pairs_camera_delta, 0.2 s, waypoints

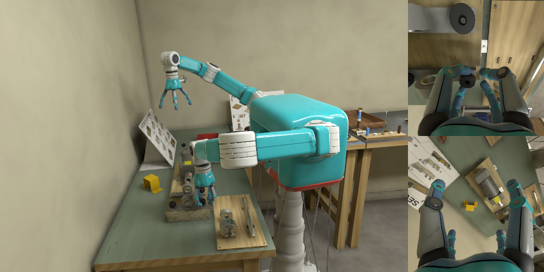R -140 -154 1246, 8 94 34, 16 32 -93, 126, tips 0 -73 123, 72 0 123, 0 72 123, -72 0 123. L 7 249 995, 9 94 32, 69 -29 67, 34, tips 0 17 122, 21 0 122, 0 -30 125, -20 0 123. Base. Camera 634, -8 -94 -33

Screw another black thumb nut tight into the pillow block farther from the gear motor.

R: position x=-2 y=+1 z=+2 rotation rx=-0.1 ry=+0.1 rz=-0.1 middle middle_x=+0 middle_y=+0 middle_z=+0 ring ring_x=+0 ring_y=+0 ring_z=+0 | L: position x=-19 y=-1 z=+8 rotation rx=+0.7 ry=-0.5 rz=+0.0 grip=-10 thumb thumb_x=+0 thumb_y=+2 thumb_z=+1 index index_x=-5 index_y=+0 index_z=-2 middle middle_x=+0 middle_y=+13 middle_z=-3 ring ring_x=+0 ring_y=+0 ring_z=+0 | base forward=+0 left=+0 turn_left=+0.0
